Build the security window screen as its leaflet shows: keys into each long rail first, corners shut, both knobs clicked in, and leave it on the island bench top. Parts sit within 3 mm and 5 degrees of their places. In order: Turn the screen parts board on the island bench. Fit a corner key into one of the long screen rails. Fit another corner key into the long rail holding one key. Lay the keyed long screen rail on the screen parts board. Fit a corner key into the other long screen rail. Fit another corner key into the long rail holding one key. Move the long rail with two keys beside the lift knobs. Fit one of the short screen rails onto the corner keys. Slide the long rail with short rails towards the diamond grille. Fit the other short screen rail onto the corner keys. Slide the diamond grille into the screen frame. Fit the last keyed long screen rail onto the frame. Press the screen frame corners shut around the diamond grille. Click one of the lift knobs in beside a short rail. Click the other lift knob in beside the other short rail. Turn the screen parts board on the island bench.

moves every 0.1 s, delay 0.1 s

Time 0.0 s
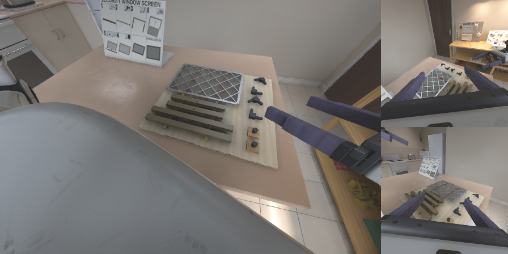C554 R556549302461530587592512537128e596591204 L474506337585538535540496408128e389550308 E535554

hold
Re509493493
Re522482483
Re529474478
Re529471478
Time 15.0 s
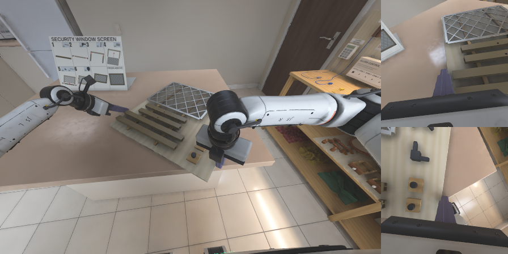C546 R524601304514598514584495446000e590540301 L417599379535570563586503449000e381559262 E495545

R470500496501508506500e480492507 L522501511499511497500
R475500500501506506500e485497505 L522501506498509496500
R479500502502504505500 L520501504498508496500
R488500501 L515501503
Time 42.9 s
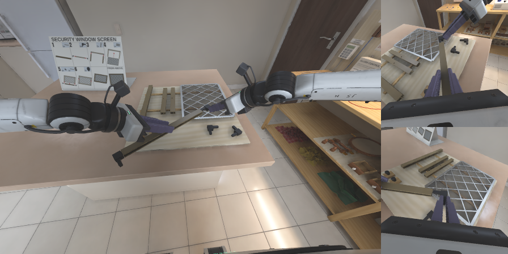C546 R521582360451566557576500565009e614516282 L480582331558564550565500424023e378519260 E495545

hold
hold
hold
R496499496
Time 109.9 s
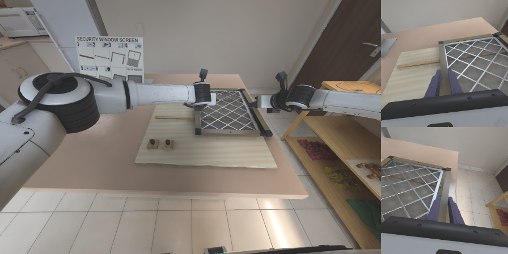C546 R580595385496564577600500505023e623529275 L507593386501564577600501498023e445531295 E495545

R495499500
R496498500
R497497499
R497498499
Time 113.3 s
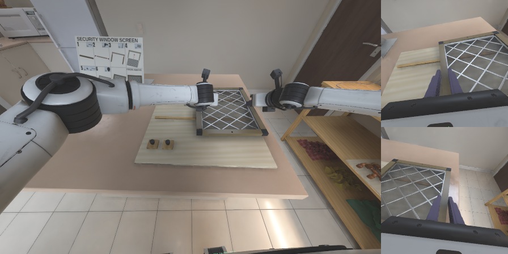C546 R574592384499564577600499502023e621527277 L508592384500564577600501498023e446531295 E495545

R478497490500500500500 L480499492
R479498491 L481499493
R483499492501500501500e495496505 L485499494500501500500
R487500494e496497504 L489499495
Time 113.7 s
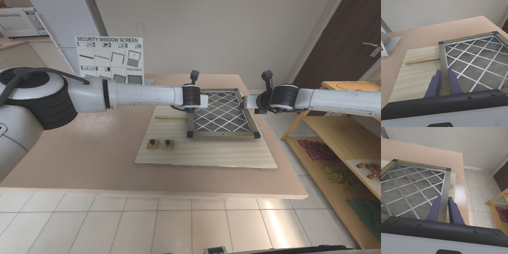C546 R564592379501564577600499500023e618527280 L498592381502564577600501496023e433528294 E495545

R492502497 L494499497
R497505499 L499499499
R499504499
R499501499
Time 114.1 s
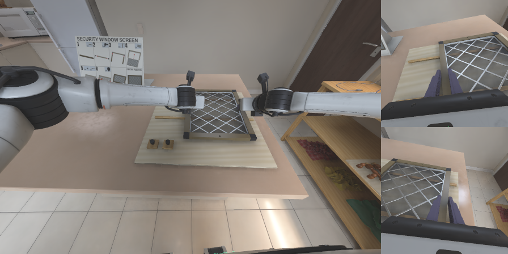C546 R563593379500563577600499500023e618527281 L496593380502564577600501496023e432528294 E495545

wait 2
R500501500
R501501500499499500510 L502499499501501499510
R501501500499499500509 L502499499501501499509
L501499500
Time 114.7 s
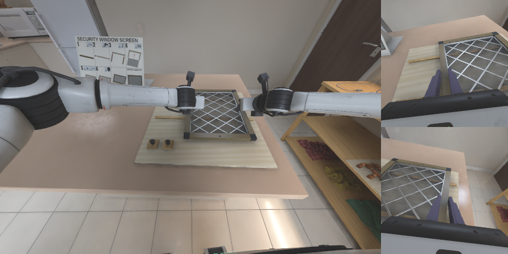C546 R563593379500564577600499501025e618527281 L497593380502564577600501496023e432528294 E495545

R501501499500500500500
hold
R501501500
hold
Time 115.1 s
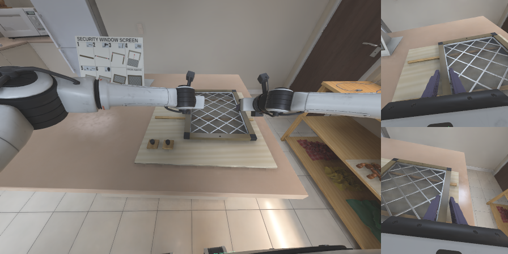C546 R563593379500564577600499501032e618527281 L497592381503564577600501496032e431528294 E495545

hold
R500500500
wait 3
R499488496 L500491497e500490499
R496477491500499500500 L499483493
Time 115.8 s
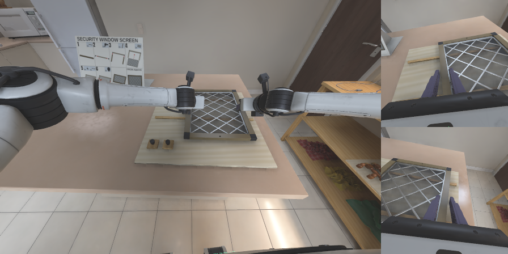C546 R563593379500564577600499501032e618527281 L497592380503564577600501496032e431528294 E495545

R484476482500494500500 L494478486500505501500
R469483475500489500495 L488480479499510501495
R459490472501486500500e504495495 L481487474499514500500
R456497471501484500500e500496499 L478495470500517499500
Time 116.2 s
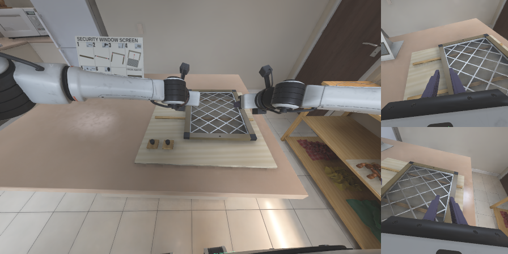C546 R553584370491564577599499513032e620525278 L493583373510564576599501486032e423521292 E495545

R455501471500484501500e499498501 L477500469500519500500
R454501471500483501500e496499504 L477501468499520500500
R454500471500483500500e495499506 L477501468499520500500
R455501470500484500500e493498508 L476502467499520500500
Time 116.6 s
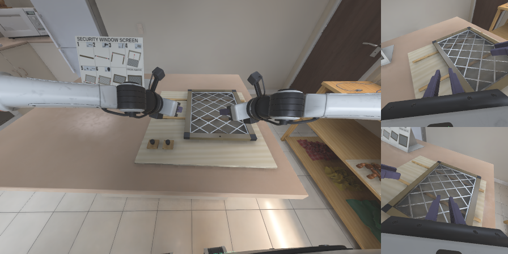C546 R534584357472563573593499537027e620524278 L483583359531564570591501459027e400519281 E495545

R455502470500484501500e490498510 L476502467499520500500
R456501471500484501500 L477501467499519500500
R461501473500485501500 L480501471499517500500
R467500477500487500500 L482501475499515500500
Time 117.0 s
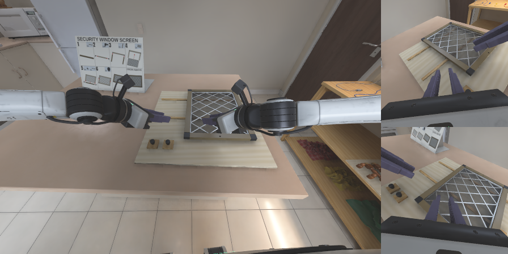C546 R514584344455563564582500558027e616523283 L473583345550565558576501435027e383516266 E495545

R468500478500488500500e488496511 L483501477500514500500
R466501476500488501500e485495512 L482501476500514500500e477521473
R463501474500487501500 L480502474500515500500e476532471
R463500474500486500500 L481502474499516500500e480528472
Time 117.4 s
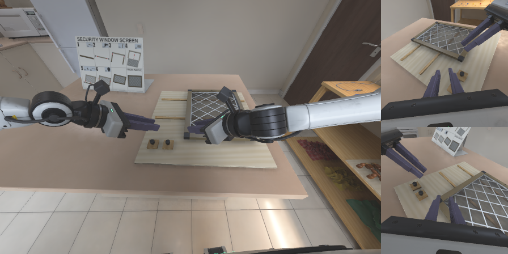C546 R499585333444562555570500572027e610522288 L465584334561564546560501420027e374518253 E495545

R465500475500486500500 L483500476499515500500e487521478
R470501479500489501500 L486500479500513500500e491514482
R476501483500491501500 L488500483500510500500e494507486
R487500490 L493500490500506500500
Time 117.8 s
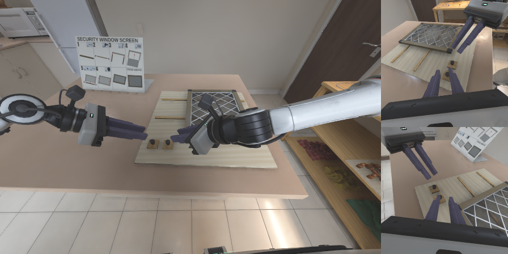C546 R485585323434562543555500583027e602520293 L458584324569564533543500410027e368527243 E495545

R496499497500498500500 L498500497
hold
hold
R500500500
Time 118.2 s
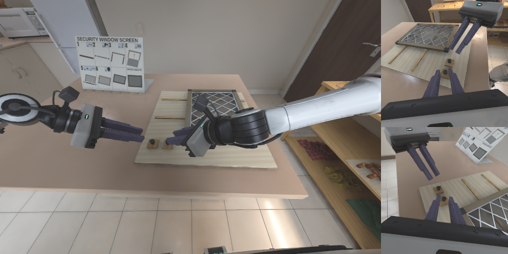C546 R483585321433562541552500585027e600520295 L457584323570564531540500408027e367528241 E495545

hold
hold
L500501501
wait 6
R494508504 L506508502
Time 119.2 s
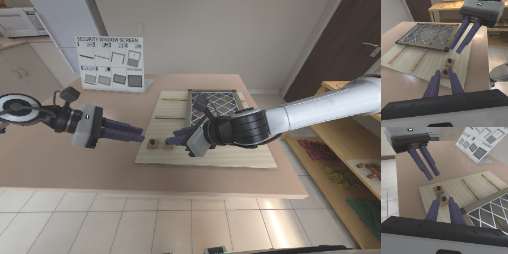C546 R483585321433562541552500585027e600520295 L457584323570564531540500408027e367528241 E495545

R488516508 L513517505
R485520510 L515521506
R487519509 L514520506
R490515506 L510516504
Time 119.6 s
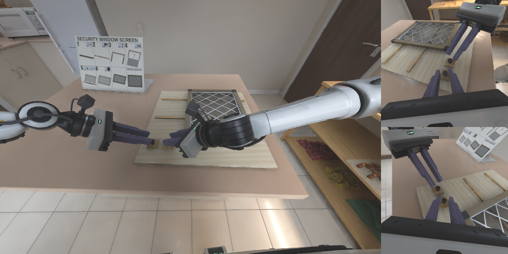C546 R478591324433562541552500585027e595525298 L462591325570564530540500408027e369529246 E495545

R493510504 L507511502
R497505502 L503505501
hold
R500500500 L500500500
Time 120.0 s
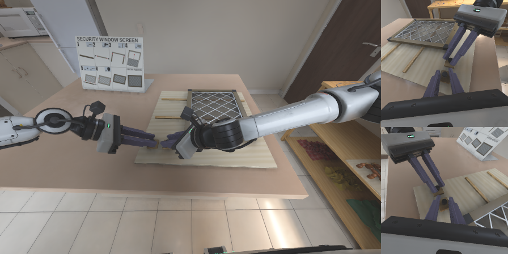C546 R475595326433562541552500585027e592530300 L464595326570564531540500408027e370530250 E495545

R500500500500500500473 L500500500500500500473
hold
hold
hold
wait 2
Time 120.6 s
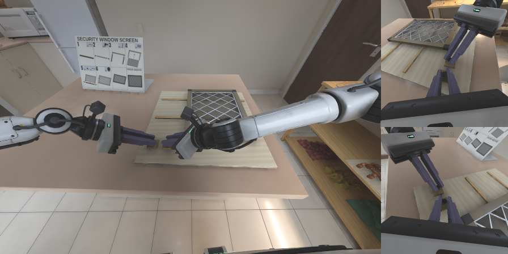C546 R475595326433562541552500585016e592530300 L464595326570564531540500408016e370530250 E495545

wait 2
R500487500e499487499 L500493500
R501475503500501500500e501477497 L501485500
R509476517500504500500e505477494 L505478500500501500500
R518483533500508500500e507484493 L511477501
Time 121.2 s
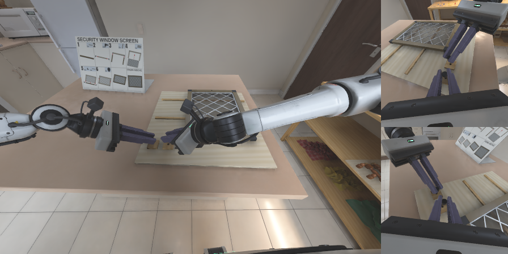C546 R476589327434562542553500585016e592525300 L465591326570564531540500408016e370529250 E495545

R523489543500510500500e510489493 L522483502500503500500
R525495547500512500500e508495495 L531491503500505500500
R526498549500513500500e506499497 L535496504500506500500
R527498549500512500500e504500498 L536498504500505499500
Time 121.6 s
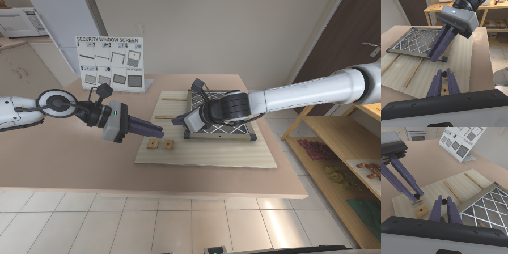C546 R486584347441562552566500575016e595519297 L475584327572565526534500406016e374525256 E495545

R527499547500512500500e500500500 L536498503500505499500
R526499547501512500500e498500501 L535498503500505500500
R526498547501512499500e494500503 L535498503500505500500
R527498547500513499500e493501504 L536498503501505500500
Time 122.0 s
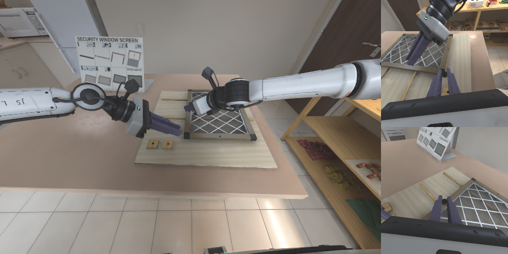C546 R497584368451562562579500562016e596519297 L491584329574565520526500404016e383523268 E495545

R527498547500513500500e491501505 L536498503501505500500
R526499547500512500500e488501506 L535497503500505500500
R526499547501512500500e487502506 L535497503500505499500
R527498547501512500500 L535498503500505499500
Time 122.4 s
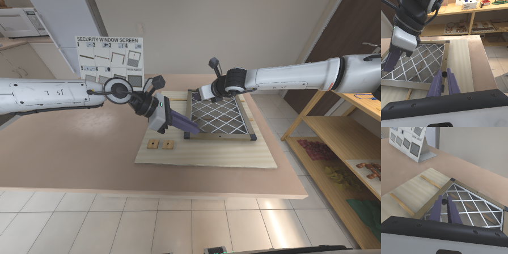C546 R509583389464562569589500546016e592519299 L507583330575565514519500402016e394522278 E495545

R527498547500512500500 L535498503500505500500
R526498546500512500500 L533498503501505500500
R526498545501512500500 L530499502501505500500
R525498543501511500500 L526499502500504500500
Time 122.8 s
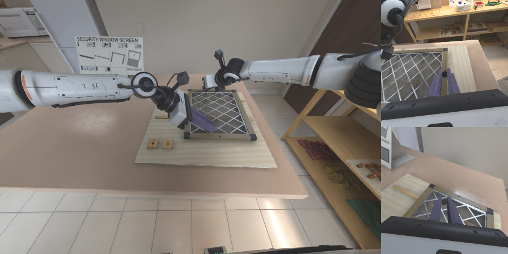C546 R521582409477562575596500529016e584522302 L522582331576564508510500401016e406524286 E495545

R521499538501510500500 L521501502500503500500
R517502532501509500500 L515505501
R511507520 L508507501500501499500
R505510509500502499500 L503507501
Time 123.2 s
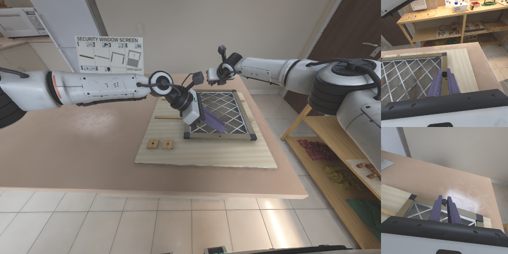C546 R529583425487562577599500516016e572529306 L530583332576565505506500400016e415526290 E495545

R502507503 L501504500
R500502501500501500500 L500501500
hold
hold
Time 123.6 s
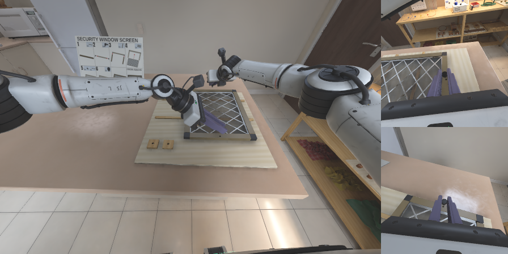C546 R530585426489562578599500514016e569532306 L531585332577564504506500400016e416528291 E495545

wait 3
R500505500 L500505500
R500509501 L500509500e503498501
R500510501 L500510500e503499501
R500507501501499500500 L500508500e500502500
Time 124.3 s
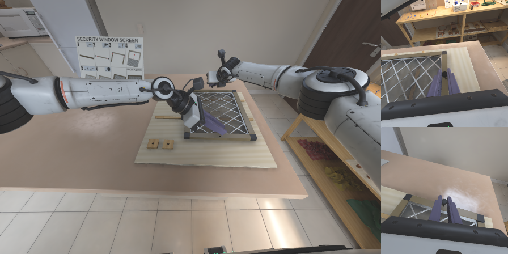C546 R530587426489562578599500514016e568533306 L531587332577564504506500400016e416528291 E495545

R500504501 L500505499500500501500e499505500
R500501500500500500500 Le500501500
L500501500
hold
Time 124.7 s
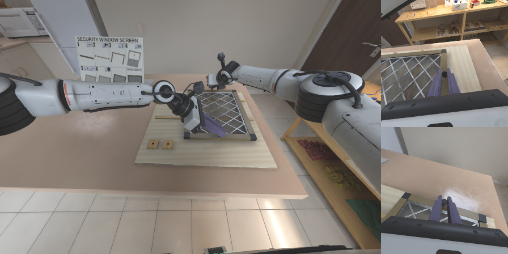C546 R530589427488562578599500515016e568534307 L531589332576565504506500400016e416529291 E495545

hold
R500501500
L500502500500499499500
R500503500 L500503500
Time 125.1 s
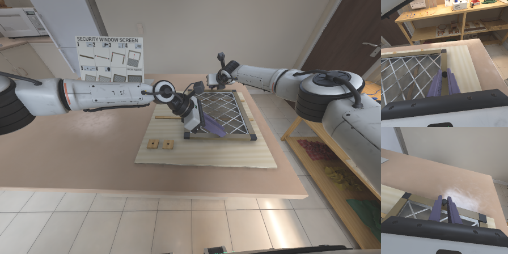C546 R530589427488562578599500515016e568534307 L531589332576564505506500400016e417529291 E495545

R500504500 L500504500
R500505500 L500504500
R500504500 L500504500
R500503500 L500503500
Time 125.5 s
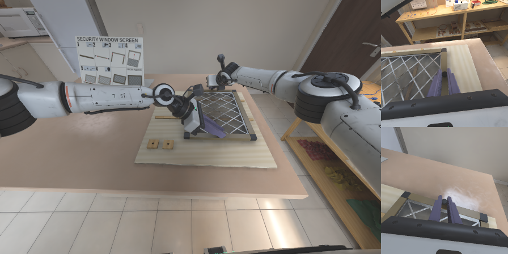C546 R530591427488562578599500515016e568535307 L531591332577564505507500400016e416530291 E495545

hold
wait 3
R500503500 L500502500
R500507500 L500505500
R500510500 L500508500
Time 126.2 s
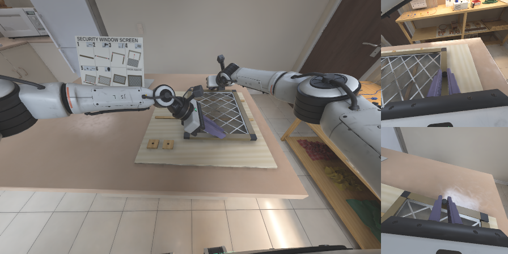C546 R530592427488561578599500515016e568536307 L531592332577564505507500400016e416531291 E495545

R500513500 L499510500
R500516500 L499513500
R500519500498500500500 L499515500
R500519500
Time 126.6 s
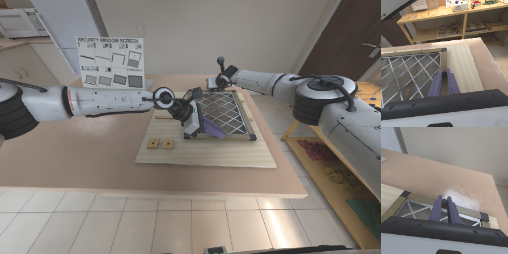C545 R531592428488560579599500515016e568537308 L531592333578563506507501400016e416532292 E495545

hold
hold
R500514500 L500507500
R500509500 L500501501
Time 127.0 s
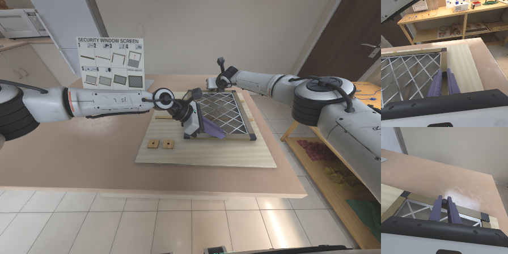C545 R531592428488560579599500515016e568537308 L531592333578562506507501400016e416533292 E495545

R500504499 L500498505499501502500
R500500499 L500497509
R499498495 L500498509
R499498491e508486499
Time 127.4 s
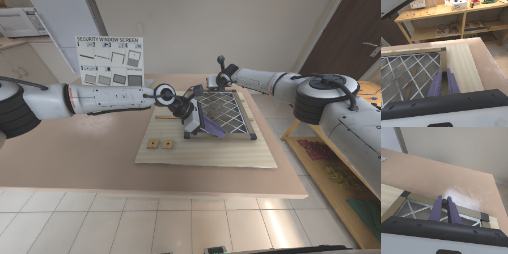C546 R530592427488561578599500515016e568536307 L531592333577564504506499400016e417532291 E495545

R499499491e507488499 L499500503
R499501493e505494498 L498501501502498500514
R500503497e502501499
R500504501498500500514
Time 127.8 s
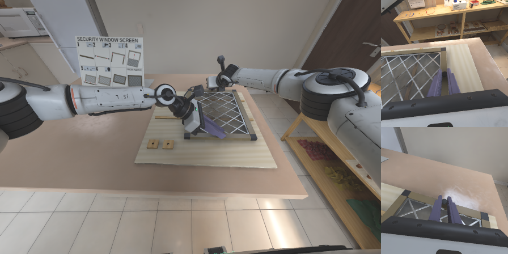C546 R530591425488561579599500515016e570533306 L531592332577564503505499400016e417532291 E495545

hold
hold
hold
hold
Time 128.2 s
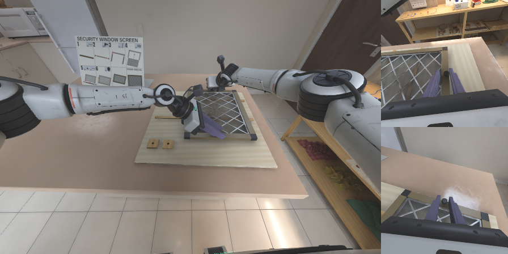C546 R530592425489562578599500515030e569534306 L531592334576564505507500400030e417531291 E495545

hold
R501488496 L497490499
R503477489 L491480499500499500500
R511474476500501500500 L480476499498494502500
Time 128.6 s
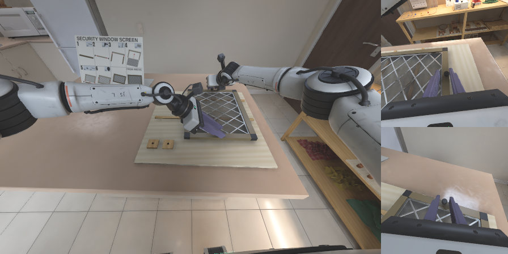C546 R531589424489562578599500515030e570532306 L529589333576564505507500400030e416530291 E495545

R518481465499502500470 L469480499495489504470
R524490459498502500500 L460489498493483506500
R527499456498502500500 L455498498492479508500e483453479
R528502455498503500500 L453502498491478509500e490451477
